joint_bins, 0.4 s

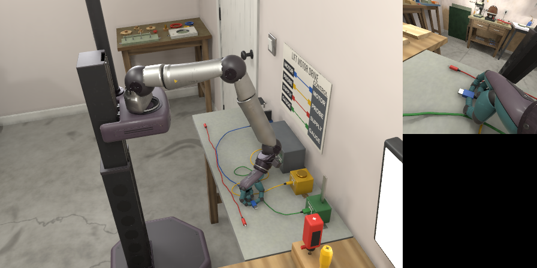R joints 21 81 -3 74 142 -59 12, 408 -304 -3, 2 -42 -91, -100 -6 0, 3, tips 17 33 107, 18 59 109, 7 43 64, -10 41 57, -22 41 52. Torso joints 827. Base. Camera 83 -1287 1044, 12 82 -56, 98 -19 -7

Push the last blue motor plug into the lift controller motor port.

127 124 128 132 127 128 128 0 129 133 126 129 124 125 128 129 128 128 130 127 128 129 127 128 128 128 128
